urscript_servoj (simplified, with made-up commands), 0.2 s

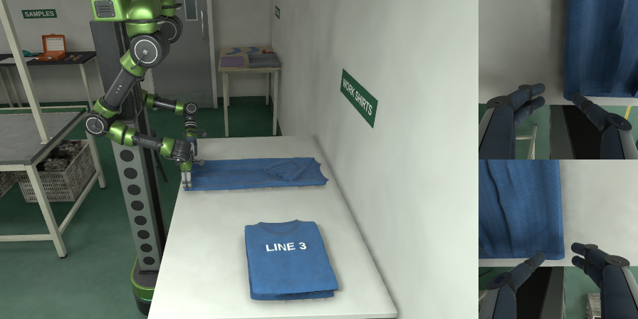R joints 5 -48 121 46 -82 75, 144 -134 49, 0 10 -100, 0 -100 -10, 40, tips 0 -29 146, 12 28 146, -12 28 147. L joints 0 -48 121 47 -79 77, 140 127 50, 1 -11 -99, -1 -99 11, 40, tips 0 29 145, 12 -28 146, -12 -28 147. Torso joints 736. Base. Camera 373 -1507 927, 1 87 -49, 100 -2 -3
right: servoj([0.0815, -0.8326, 2.1169, 0.8032, -1.4321, 1.3085])
right: rq_move(175)
right: set_thumb([0.000, -0.029, 0.146])
right: set_index([0.012, 0.028, 0.146])
right: set_middle([-0.012, 0.028, 0.147])
left: servoj([0.0063, -0.8462, 2.1206, 0.8252, -1.3715, 1.3412])
left: rq_move(175)
left: set_thumb([0.000, 0.029, 0.145])
left: set_index([0.012, -0.028, 0.146])
left: set_middle([-0.012, -0.028, 0.147])
set_torso([0.736])
set_base([0.000, 0.000, 0.0000])

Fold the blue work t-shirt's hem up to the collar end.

right: servoj([0.0591, -0.8243, 2.0927, 0.8091, -1.4055, 1.3118])
left: servoj([-0.2363, -0.8342, 2.0957, 0.8557, -1.1895, 1.4914])
left: rq_move(174)
